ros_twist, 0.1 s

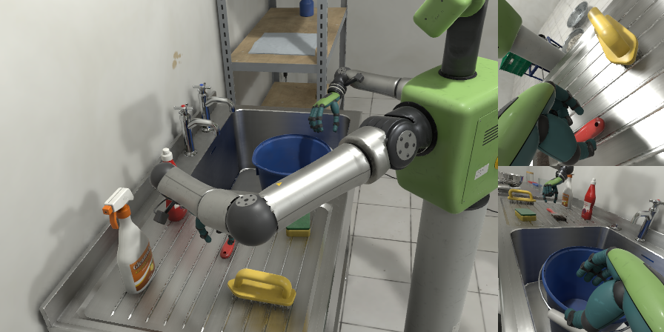R 582 -119 942, -45 33 -83, 14 94 30, 51, tips 15 14 124, 21 80 125, 4 80 125, -12 81 122, -27 82 109. L 319 513 955, 11 -13 -99, 76 65 0, 26, tips 15 -18 124, 15 -76 126, 6 -43 74, -10 -40 67, -22 -39 60. Camera -525 956 1763, 71 -47 -53, -59 -81 -7

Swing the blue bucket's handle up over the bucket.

right_twist: {linear: {x: 0.000, y: 0.000, z: 0.000}, angular: {x: 0.00, y: 0.00, z: 0.00}}
right_gripper: {position: 0.051}
right_thumb: {thumb_x: 0.000, thumb_y: 0.000, thumb_z: 0.000}
right_index: {index_x: 0.000, index_y: 0.000, index_z: 0.000}
right_middle: {middle_x: 0.000, middle_y: 0.000, middle_z: 0.000}
right_ring: {ring_x: 0.000, ring_y: 0.000, ring_z: 0.000}
right_little: {little_x: 0.000, little_y: 0.000, little_z: 0.000}
left_twist: {linear: {x: 0.019, y: -0.034, z: -0.028}, angular: {x: -0.09, y: -0.07, z: -0.06}}
left_gripper: {position: 0.026}
left_thumb: {thumb_x: 0.000, thumb_y: 0.000, thumb_z: 0.000}
left_index: {index_x: 0.000, index_y: 0.000, index_z: 0.000}
left_middle: {middle_x: 0.000, middle_y: 0.000, middle_z: 0.000}
left_ring: {ring_x: 0.000, ring_y: 0.000, ring_z: 0.000}
left_little: {little_x: 0.000, little_y: 0.000, little_z: 0.000}
